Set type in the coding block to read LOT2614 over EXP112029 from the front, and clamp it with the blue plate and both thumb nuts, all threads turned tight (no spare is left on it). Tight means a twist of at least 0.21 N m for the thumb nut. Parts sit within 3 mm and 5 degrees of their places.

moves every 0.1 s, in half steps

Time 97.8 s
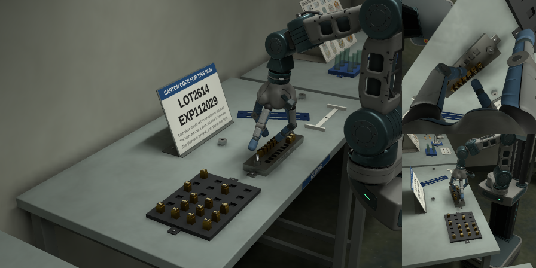C525 R545653579494600505417492555021t500480657i621500641m500520657r379500641e599561532

R426500416
R425500418498498499500r498500498
R425500418498498499500
R425500418496500498500
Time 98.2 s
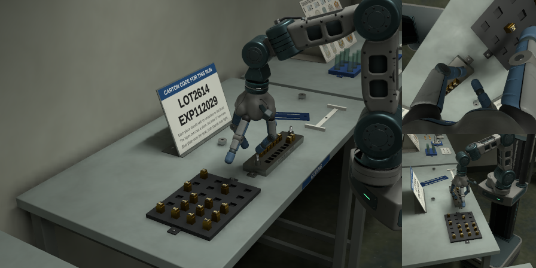C525 R529653562496600504417494555022t500480657i623500639m500520657r376500639e595562533

R423500417
R423500417
R425500418498498499500
R424500420496500498500
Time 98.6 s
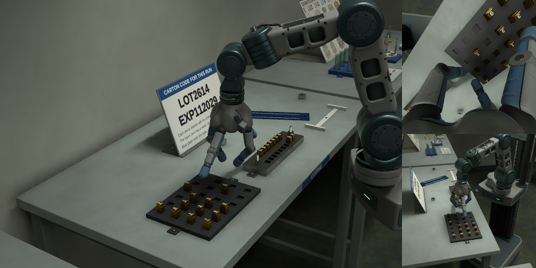C525 R513653544498600503417496555022t500480657i624500639m500520657r376500638e584564532

R424502420e439528483
R426502421496500500500
R426500419
R423500422498498499500
